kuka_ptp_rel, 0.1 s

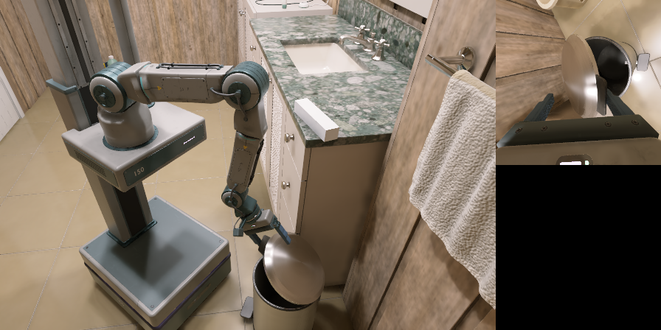R joints -20 76 -3 116 -2 -48 -86, 512 142 513, 55 18 -81, -77 -25 -58, 96. Torso joints 441. Camera 875 -446 1386, -49 61 -62, 79 61 -1

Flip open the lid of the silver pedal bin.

PTP_REL {A1 0.28, A2 -3.08, A3 0.24, A4 -0.48, A5 -0.07, A6 3.86, A7 -0.35}
GRIP(87.8)
